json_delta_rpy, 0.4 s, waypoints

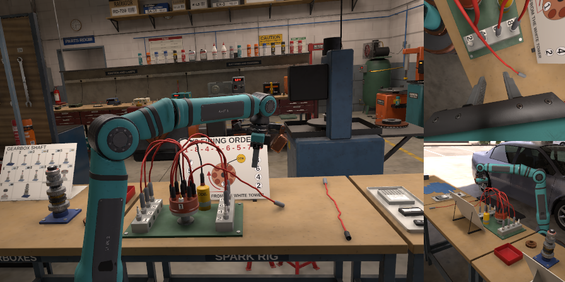R 605 -350 234, -4 15 -99, 98 19 -1, 38. Base. Camera -539 -661 598, 90 38 -22, 37 -92 -7

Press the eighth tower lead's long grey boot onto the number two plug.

{"arm": {"position": {"x": 75.4, "y": -39.4, "z": -29.0}, "rotation": {"roll": -10.3, "pitch": -2.5, "yaw": 25.6}}, "base": {"forward": -0.1, "left": -0.1, "turn_left": 0.0}}
